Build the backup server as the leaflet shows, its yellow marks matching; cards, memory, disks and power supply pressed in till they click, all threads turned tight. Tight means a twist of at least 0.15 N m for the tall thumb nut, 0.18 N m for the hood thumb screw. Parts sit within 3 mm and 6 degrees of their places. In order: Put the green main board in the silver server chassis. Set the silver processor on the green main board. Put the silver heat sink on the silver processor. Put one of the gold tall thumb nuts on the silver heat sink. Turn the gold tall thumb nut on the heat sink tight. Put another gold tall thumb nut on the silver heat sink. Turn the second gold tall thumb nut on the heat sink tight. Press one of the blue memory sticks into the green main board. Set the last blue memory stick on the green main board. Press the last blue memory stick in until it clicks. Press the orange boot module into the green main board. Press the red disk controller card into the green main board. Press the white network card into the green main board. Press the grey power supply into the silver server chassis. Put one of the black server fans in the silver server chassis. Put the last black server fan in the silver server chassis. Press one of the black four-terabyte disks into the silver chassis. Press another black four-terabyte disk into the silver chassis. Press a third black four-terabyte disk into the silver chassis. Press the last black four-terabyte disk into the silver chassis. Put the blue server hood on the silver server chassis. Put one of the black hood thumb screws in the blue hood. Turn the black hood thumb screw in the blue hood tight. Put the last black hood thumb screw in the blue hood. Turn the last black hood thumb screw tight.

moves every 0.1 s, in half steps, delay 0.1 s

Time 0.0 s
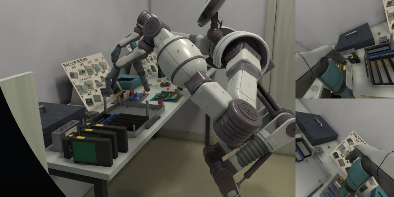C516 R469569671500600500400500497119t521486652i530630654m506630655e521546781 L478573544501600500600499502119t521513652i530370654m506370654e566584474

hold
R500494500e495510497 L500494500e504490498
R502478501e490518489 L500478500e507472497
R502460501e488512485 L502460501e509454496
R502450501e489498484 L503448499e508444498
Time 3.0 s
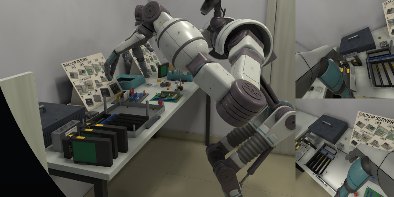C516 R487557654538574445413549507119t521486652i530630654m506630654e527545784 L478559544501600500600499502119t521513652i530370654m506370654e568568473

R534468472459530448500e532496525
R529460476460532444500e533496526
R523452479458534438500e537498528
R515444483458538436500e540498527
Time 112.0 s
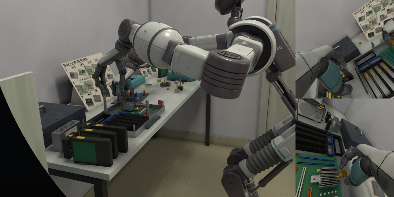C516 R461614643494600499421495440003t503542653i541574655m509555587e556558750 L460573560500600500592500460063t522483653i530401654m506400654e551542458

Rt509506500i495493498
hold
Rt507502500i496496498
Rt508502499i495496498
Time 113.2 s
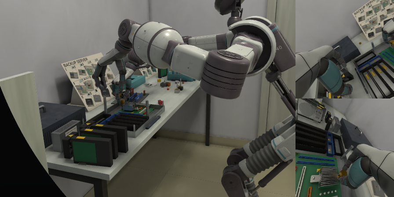C516 R461614643495600499421495440009t519538653i524578655m509555587e556558750 L460573560500600500592500460063t522483653i530401654m506400654e551542458

Rt499497500i502503500
Rt492500500i508501500
Rt486505500i513496500
Rt484509500i514492500
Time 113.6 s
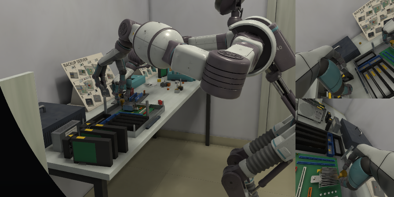C516 R461614643494600499421495439015t518534653i527582655m509555587e556558750 L460573560500600500592500460063t522483653i530401654m506400654e551542458

Rt490509499i509491499
Rt498509499i502491499
Rt505509499i496491498
Rt508509499i495491498
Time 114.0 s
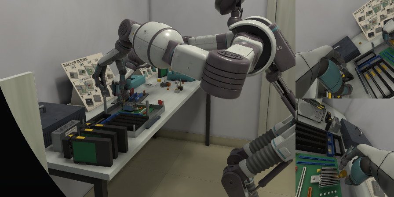C516 R461614643494600499421495440000t503543653i540572655m509555587e556558750 L460573560500600500592500460063t522483653i530401654m506400654e551542458

Rt508504500i496494498
Ri496495498
Rt508502500i495496498
Rt509502499i494496498
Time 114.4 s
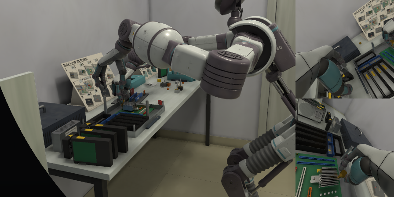C516 R461614643494600499421495440000t507546653i538571655m509555587e556558750 L460573560500600500592500460063t522483653i530401654m506400654e551542458

Rt510502499i493496498
Rt511503499i493496498
Rt511504499i493495498
Rt511506498i494494497
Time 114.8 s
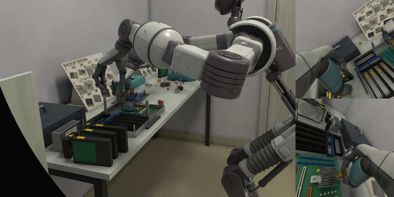C516 R461614643494600499421495440005t512540653i530576655m509555587e556558750 L460573560500600500592500460063t522483653i530401654m506400654e551542458

Rt510507498
Rt505498500i498502500
Rt503495500i500504500
Rt501495500i501505500
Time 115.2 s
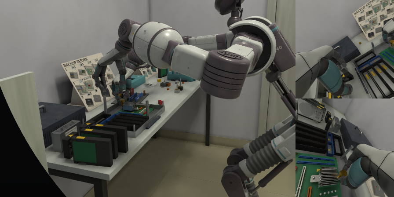C516 R461614643495600499420495440009t520538653i523578655m509555587e556558750 L460574560500600500592500460063t522483653i530401654m506400654e551542458

Rt495498500i506502500
Rt488503500i512498500
Rt484508500i515493500
Rt487509500i512491500
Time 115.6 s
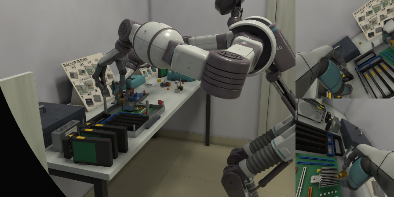C516 R461614643494600499421495439014t515534653i530581655m509555587e556558750 L460573560500600500592500460063t522483653i530401654m506400654e551542458

Rt495509499i505492499
Rt503509499i498491498
Rt507509499i494491498
Rt508505500
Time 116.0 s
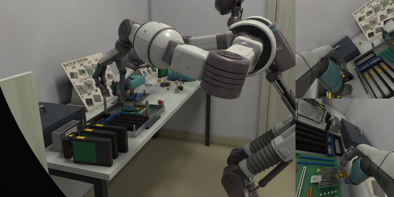C516 R461614643494600499421495440000t505545653i540571654m509555587e556558750 L460573560500600500592500460063t522483653i530401654m506400654e551542458

Ri495495499
Rt508503500i496496498
Rt509503499i495496498
Rt510503499i494496498
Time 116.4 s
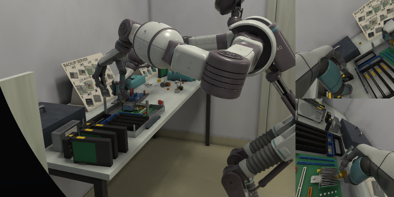C516 R461614643494600499421495439000t507544653i537572655m509555587e556558750 L460573560500600500592500460063t522483653i530401654m506400654e551542458

Rt511503499i493496498
Rt512504498i493495497
Rt511506498i493494497
Rt510507498i495493498
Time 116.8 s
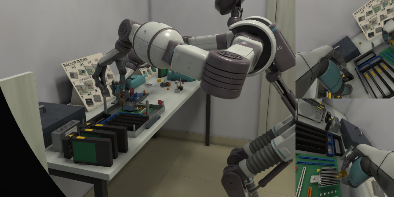C516 R461614643494600499421495440006t514540653i529576655m509555587e556558750 L460573560500600500592500460063t522483653i530401654m506400654e551542458

Rt505499500i497501500
Rt503497500i499503500
Rt501495500i500505500
Rt497497500i503503500
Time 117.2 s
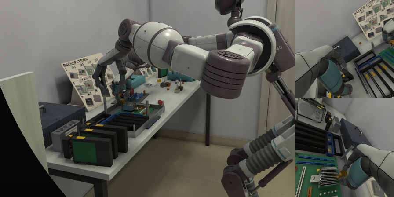C516 R461614643494600499421495440011t520536653i524579655m509555587e556558750 L460573560500600500592500460063t522483653i530401654m506400654e551542458

Rt491500500i509500500
Rt485506500i514495500
Rt485509500i514492500
Rt491510500i508491500
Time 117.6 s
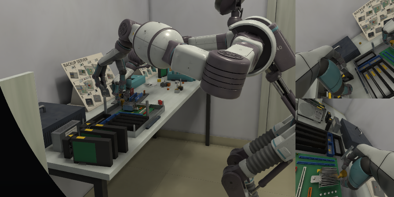C516 R461614643494600499421495440013t512535653i533580655m509555587e556558750 L460573560500600500592500460063t522483653i530401654m506400654e551542458

Rt500509499i501491499
Rt507510499i496491498
Rt508508499i494492498
Rt507503500i495495498
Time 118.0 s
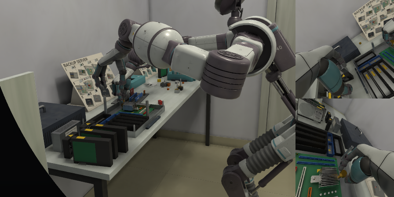C516 R461614643494600499421495440000t506547653i539570655m509555587e556558750 L460573560500600500592500460063t522483653i530401654m506400654e551542458

Rt507502500
Rt508501500i495496498
Rt509501499i494496498
Rt511502499i494496498
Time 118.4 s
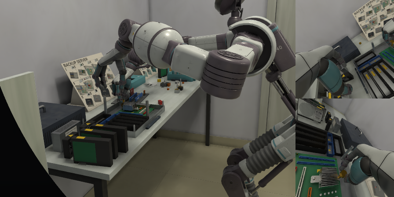C516 R461614643494600499421495440000t508545653i536572655m509555587e556558750 L460573560500600500592500460063t522483653i530401654m506400654e551542458

Rt512503498i494495497
Rt512505498i494494497
Rt511506498i494494497
Rt509507498
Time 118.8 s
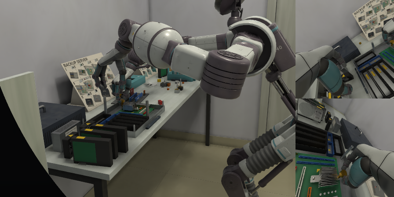C516 R461614643495600499421495440007t515539653i528577655m509555587e556558750 L460574560500600500592500460063t522483653i530401654m506400654e551542458

Rt504498500i498502500
Rt502495500i500505500
Rt500495500i502504500
Rt494498500i507502500
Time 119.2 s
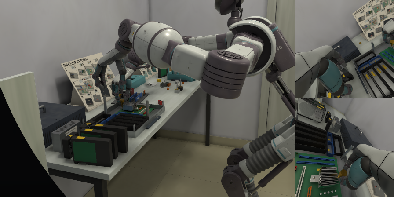C516 R461614643495600499421495440011t520536653i524579655m509555587e556558750 L460573560500600500592500460063t522483653i530401654m506400654e551542458

Rt487503500i512497500
Rt484508500i514492500
Rt488510500i510491500
Rt496510500i503492500
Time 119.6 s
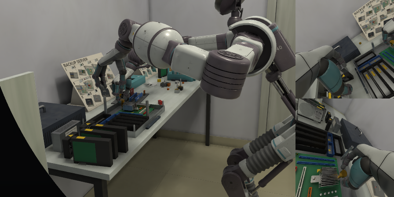C516 R461614643494600499421495440010t508536653i536578655m509555587e556558750 L460573560500600500592500460063t522483653i530401654m506400654e551542458

Rt504510500i497492499
Rt508509499i495491498
Rt508504500i496494498
Rt507502500i496495498
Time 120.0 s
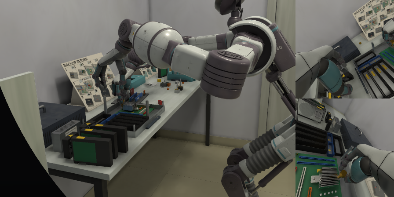C516 R461614643494600499421495440000t506547653i538571655m509555587e556558750 L460573560500600500592500460063t522483653i530401654m506400654e551542458

Rt507502500i495496498
Rt508502499i494496498
Rt510502499i494496498
Rt511502498i493495497
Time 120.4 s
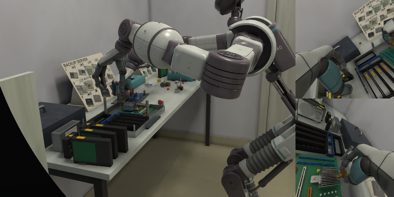C516 R461614643494600499421495440000t509544653i535573655m509555587e556558750 L460573560500600500592500460063t522483653i530401654m506400654e551542458

Rt512504498i494495497
Rt511505498i494494497
Rt510507498i496493498
Rt505498500i497501500
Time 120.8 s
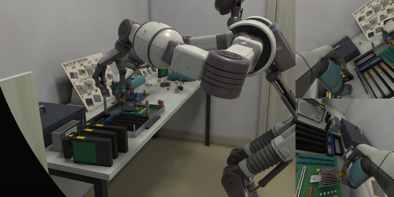C516 R461614643495600499420495440007t516539653i526577655m509555587e556558750 L460574560500600500592500460063t522483653i530401654m506400654e551542458

Rt503496500i499504500
Rt501495500i500504500
Rt496497500i504503500
Rt489501500i510499500
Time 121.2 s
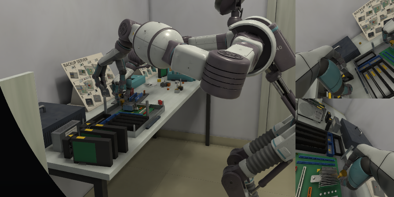C516 R461614643494600499421495440013t521535653i524581655m509555587e556558750 L460573560500600500592500460063t522483653i530401654m506400654e551542458

Rt485506500i515494500
Rt486509500i514491500
Rt493509500i507491500
Rt501510500i499491499
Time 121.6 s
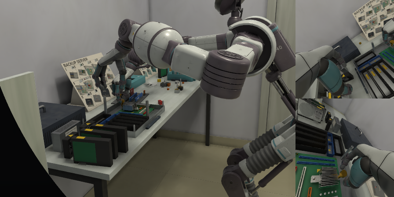C516 R461614643494600499421495440007t506538653i539576655m509555587e556558750 L460573560500600500592500460063t522483653i530401654m506400654e551542458

Rt507510499i494491498
Rt509506500
Ri496495498
Rt508503500i496495498
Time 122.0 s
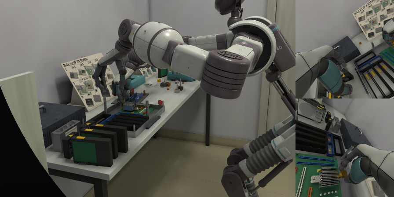C516 R461614643494600499421495440000t506546653i538571655m509555587e556558750 L460573560500600500592500460063t522483653i530401654m506400654e551542458

Rt509503499i495496498
Rt510502499i494496498
Rt510502498i493496497
Rt511504498i493495497
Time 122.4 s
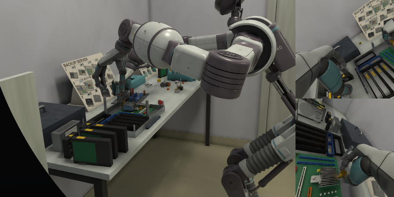C516 R461614643494600499421495440002t510543653i534574655m509555587e556558750 L460574560500600500592500460063t522483653i530401654m506400654e551542458

Rt511505498i493494497
Rt510506498i495493498
Rt506499500i497501500
Rt504497500i499503500
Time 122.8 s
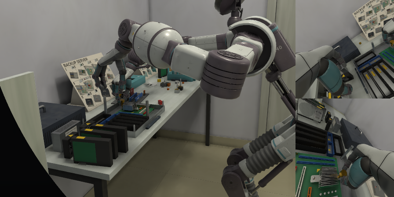C516 R461614643495600499421495440008t518538653i525577655m509555587e556558750 L460574560500600500592500460063t522483653i530401654m506400654e551542458

Rt502495500i500505500
Rt499497500i502503500
Rt492500500i508501500
Rt486505500i513496500
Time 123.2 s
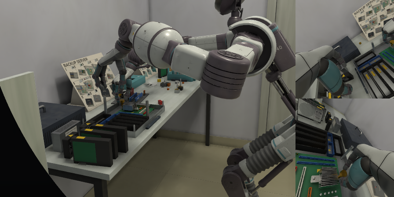C516 R461614643494600499421495440015t520534653i524582655m509555587e556558750 L460573560500600500592500460063t522483653i530401654m506400654e551542458

Rt484509500i514492500
Rt490509500i509491500
Rt498509500i502491499
Rt505509499i496491498
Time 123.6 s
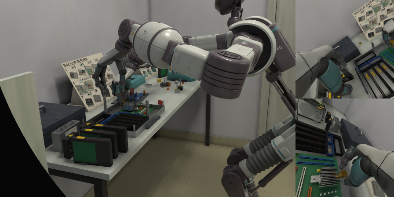C516 R461614643494600499421495440004t504540653i540575655m509555587e556558750 L460573560500600500592500460063t522483653i530401654m506400654e551542458

Rt508509499i495491498
Rt508504500i496494499
Ri496495498
Rt508502500i495496498
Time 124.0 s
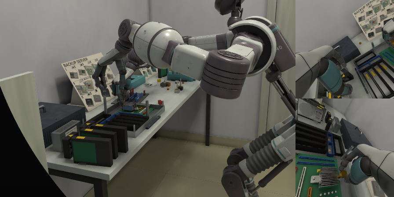C516 R461614643494600499421495440000t506546653i538570655m509555587e556558750 L460573560500600500592500460063t522483653i530401654m506400654e551542458

Rt509502499i494496497
Rt511502499i493496498
Rt512503498i493496497
Rt512505498i493495497
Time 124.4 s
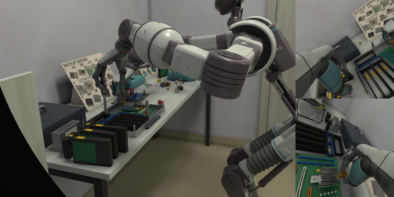C516 R461614643494600499421495440003t510542653i533574655m509555587e556558750 L460574560500600500592500460063t522483653i530401654m506400654e551542458

Rt511506498i495494498
Rt509507498i497493498
Rt504498500i498502500
Rt502495500i499504500
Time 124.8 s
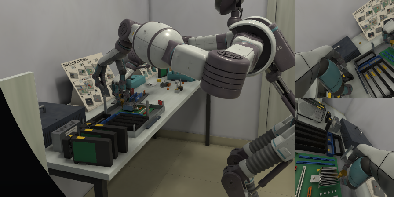C516 R461614643495600499421495440008t519538653i525577655m509555587e556558750 L460573560500600500592500460063t522483653i530401654m506400654e551542458

Ri500505500
R501500498t495498500i505502500
Rt488503500i511498500
Rt484507500i515493500
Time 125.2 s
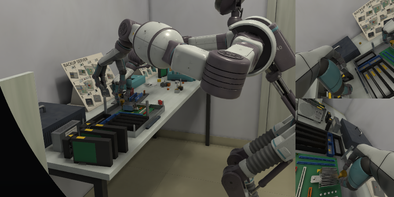C516 R461614643494600499421495440015t519534653i525582655m509555587e556558750 L460573560500600500592500460063t522483653i530401654m506400654e551542458

Rt487509500i513492500
Rt495509500i505492500
Rt503509500i498491499
Rt507510499i494490498
